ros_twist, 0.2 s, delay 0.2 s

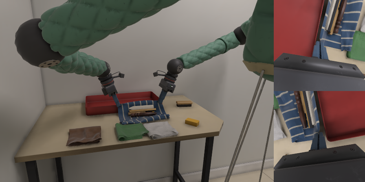R 643 -69 60, 18 33 -93, 89 -46 1, 3. L 758 142 60, -18 -32 -93, -90 44 2, 2. Base. Camera -55 697 417, 73 -62 -28, -65 -76 0

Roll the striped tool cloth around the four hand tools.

right_twist: {linear: {x: 0.002, y: -0.002, z: 0.017}, angular: {x: 0.00, y: 0.00, z: 0.00}}
right_gripper: {position: 0.000}
left_twist: {linear: {x: 0.002, y: -0.003, z: 0.014}, angular: {x: 0.00, y: 0.00, z: 0.00}}
left_gripper: {position: 0.000}
cmd_vel: {linear: {x: 0.000, y: 0.000}, angular: {z: 0.00}}
